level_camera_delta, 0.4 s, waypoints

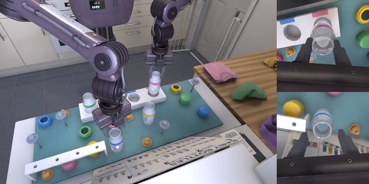R -65 513 298, 0 100 0, 81 0 58, 60. L 98 501 576, 0 100 0, 100 0 5, 40. Base. Camera 670, 2 73 68, 100 -3 0

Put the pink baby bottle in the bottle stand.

R499502500 L500501499500500500490 B500500500
